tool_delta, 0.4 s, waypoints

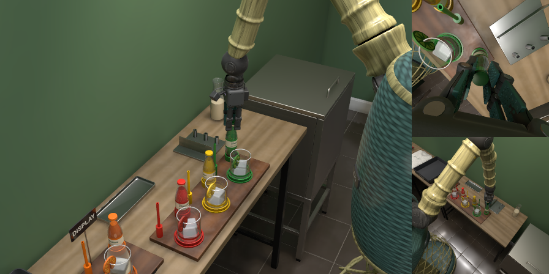R 91 936 1437, -1 100 0, -17 -1 99, 22. Base. Camera 1946, 0 57 82, 100 0 0

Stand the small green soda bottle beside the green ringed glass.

R499500501500499500492 B500500500
